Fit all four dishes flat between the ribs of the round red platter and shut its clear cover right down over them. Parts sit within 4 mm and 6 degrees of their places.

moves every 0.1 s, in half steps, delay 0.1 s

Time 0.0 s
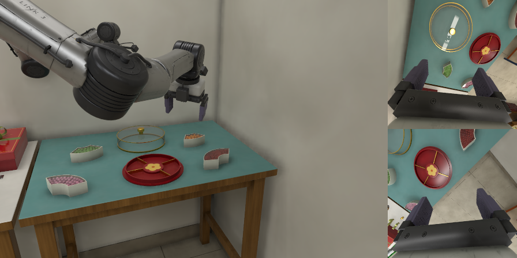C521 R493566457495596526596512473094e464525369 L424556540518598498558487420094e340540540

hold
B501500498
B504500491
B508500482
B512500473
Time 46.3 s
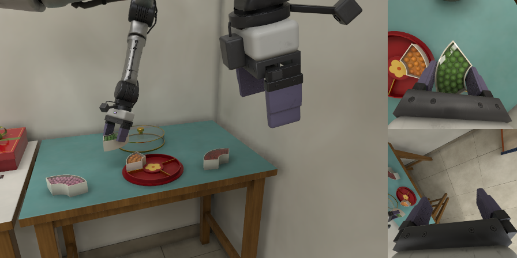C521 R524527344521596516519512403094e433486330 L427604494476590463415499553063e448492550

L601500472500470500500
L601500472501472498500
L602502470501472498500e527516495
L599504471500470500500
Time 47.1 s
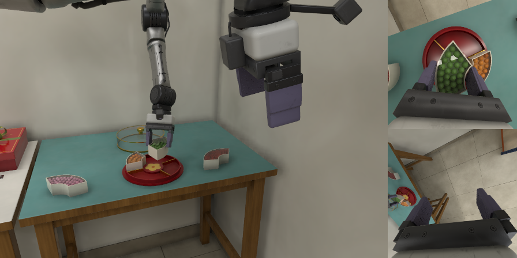C521 R524527344521596516519512403094e433486330 L468606483493590457401500514063e460498548

L530534493
L513528497501498498500
L502520501
L497512501
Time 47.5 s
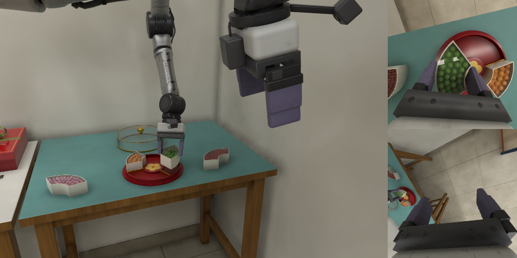C521 R525527344521596516519512403094e433486330 L478613480498590456400500505063e465504543

L500506500
L500506500
hold
L500500500
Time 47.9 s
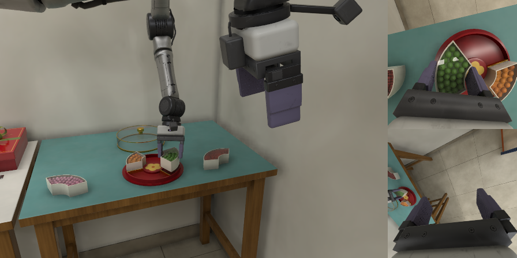C521 R524527344521596516519512403094e433486330 L478616480498590457400500504063e465505541

hold
hold
L500504500
L500508500497500501500
L500510500
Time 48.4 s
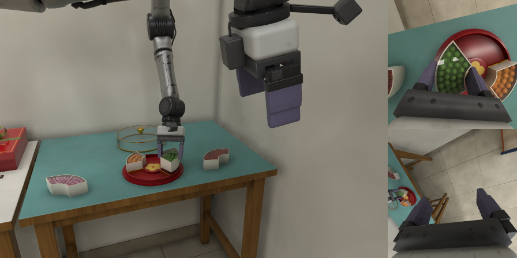C521 R524527344521596516519512403094e433486330 L478616480498590457400500505063e466505541

L502512501
L498512499
L500510500
L500510500
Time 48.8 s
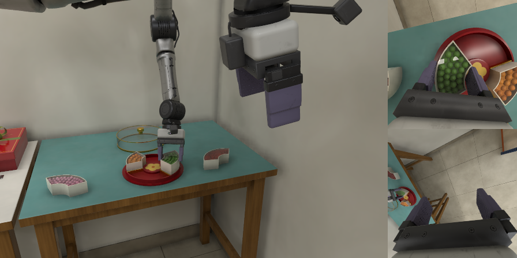C521 R524527344521596516519512403094e433486330 L478618480498590456400500505063e469506540

L500510500
L500508500
L500504500
L500502500
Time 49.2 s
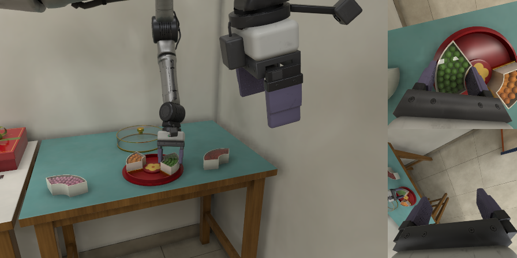C521 R524527344521596516519512403094e433486330 L478621480498590456400500504063e470508538

hold
L500500500500500500500
hold
hold
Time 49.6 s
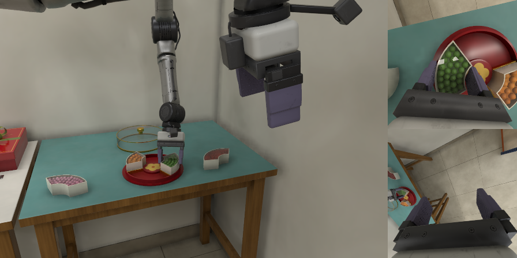C521 R524527344521596516519512403094e433486330 L478621480498590456400500504063e470508538

L500502500500500500517
hold
hold
hold
hold
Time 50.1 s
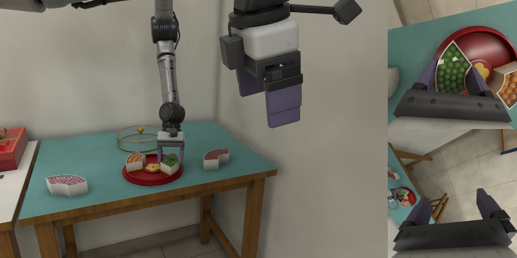C521 R524527344521596516519512403094e433486330 L478621480498590456400500504065e470508538

hold
hold
hold
L498480499
L496460498500502500500
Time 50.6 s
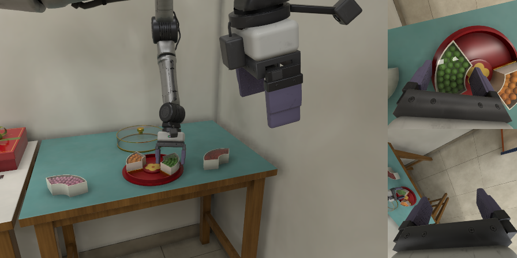C521 R524527344521596516519512403094e433486330 L478621480498590456400500504080e470508538

L487446498500512500500e482470536
L479438492500524500500
L465440485500532500500
L448448479500536500500
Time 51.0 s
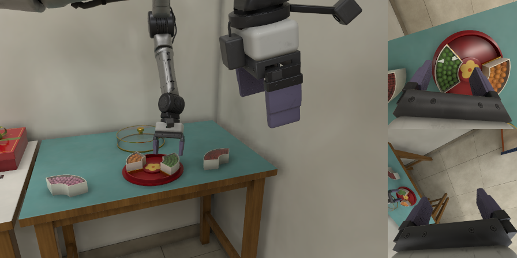C521 R524527344521596516519512403094e433486330 L476612479495590456401500511080e466502545

L436458475500538500500
L433468473500538500500
L427476471499538502500
L427482471499540502500e501510489
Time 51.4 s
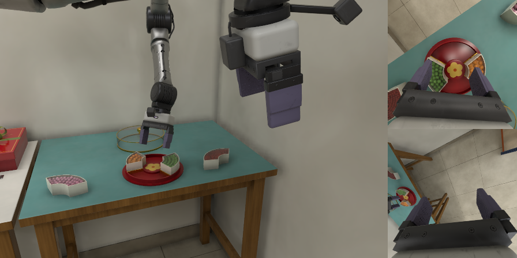C521 R524527344521596516519512403094e433486330 L463601474483590460409500540080e463499547

L427488471500540500500e502514483
L427490471500538500500
L426494470500538500500
L427496471500538500500
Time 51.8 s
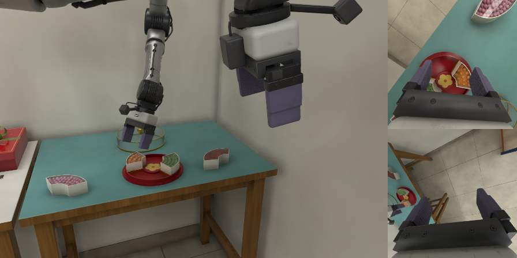C521 R524527344521596516519512403094e433486330 L447598467471590467424500565080e462502544

L427498471499538502500
L427500473499538502500
L427502473500538500500e493528456
L428504473500540500500
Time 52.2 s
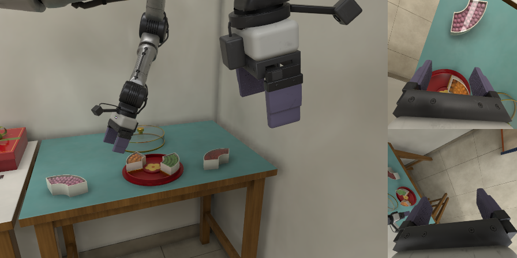C521 R524527344521596516519512403094e433486330 L431597461463590476447500584080e459507537

L429506472502540501500
L429508472502538501500
L429512472500538500500
L431516473500538500500
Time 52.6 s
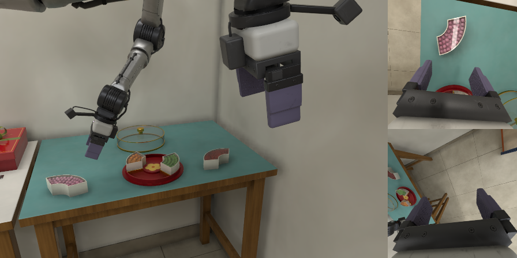C521 R524527344521596516519512403094e433486330 L415599455458590489474500596080e456513525

L435524474500538500500
L438532476500538500500
L451544482500532500500
L464550487502524501500
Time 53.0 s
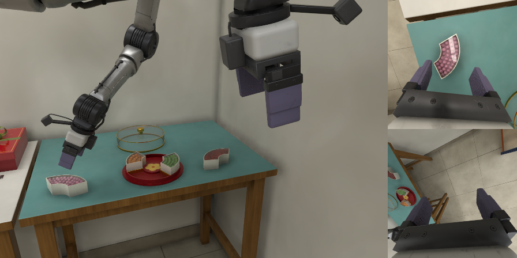C521 R524527344521596516519512403094e433486330 L401604449457590501502500600080e452517510

L483546494502514501500e498510441
L495536497
L502520501
hold
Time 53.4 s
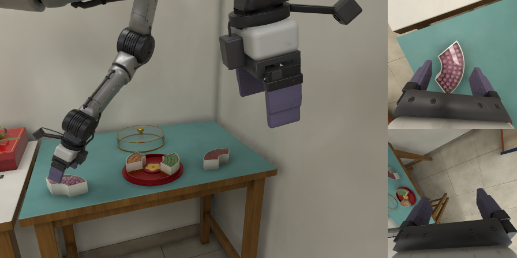C521 R524527344521596516519512403094e433486330 L396614447457590507514499599080e450520497

L500500500
hold
L500502500
L500508500
L500518500
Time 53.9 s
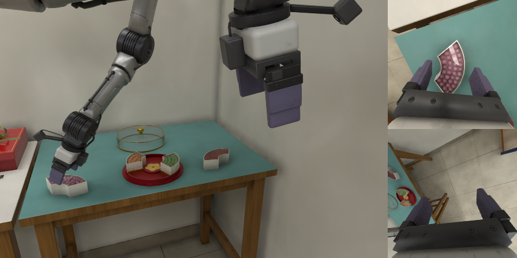C521 R524527344521596516519512403094e433486330 L396615447457590507514499599080e450520496

L501526498
L501530498
L500528500
L500520500
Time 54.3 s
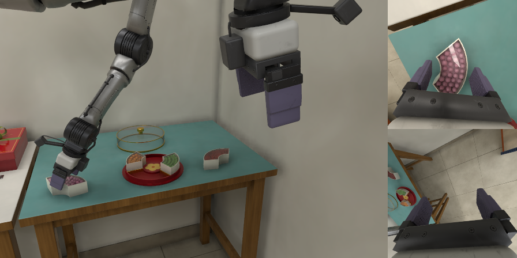C521 R524527344521596516519512403094e433486330 L396620447457590507514499599080e449520491

hold
L500502500
hold
hold
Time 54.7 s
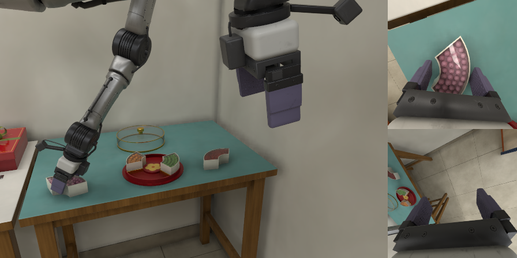C521 R524527344521596516519512403094e433486330 L396623447457590507514499599080e449520488

L500500500498500499479
hold
hold
hold
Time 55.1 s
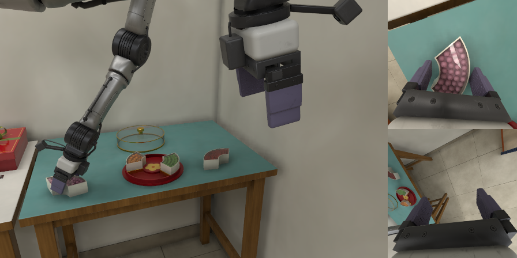C521 R524527344521596516519512403094e433486330 L396623447457590506514500599080e449520488

hold
hold
hold
hold
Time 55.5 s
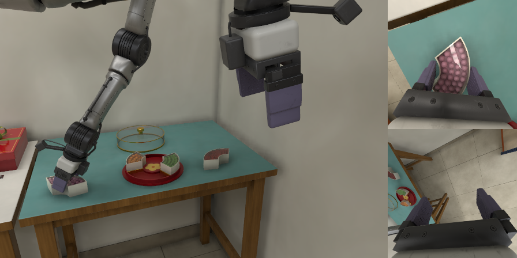C521 R524527344521596516519512403094e433486330 L396623447457590506514500599063e449520488

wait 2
L502482501501498503500
L507464504
L517446515500498500500
L531434524e531496587
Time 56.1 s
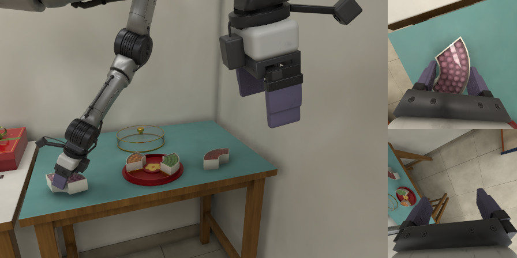C521 R524527344521596516519512403094e433486330 L397619447456590506513500599063e450520493

L549436540500496500500e547492595
L568446552500496500500e556488595
L579462561500496500500e560482590
L584474564500496500500e563480580
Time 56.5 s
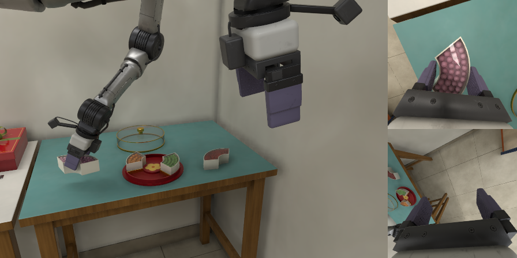C521 R524527344521596516519512403094e433486330 L407605455456590505511500599063e458518513

L585486567500496500500e566476570
L585492567500496500500e566474564
L586496565500496500500e566472557
L586500565500496500500e565468553
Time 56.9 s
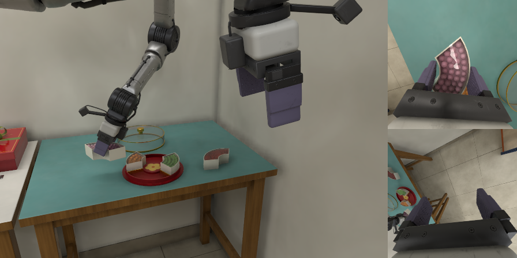C521 R524527344521596516519512403094e433486330 L425601470456590503508500600063e472513529

L586500565500496500500e566466546
L585500567500496500500e565464544
L586502565500496500500e564462538
L584506564500496500500e558464531
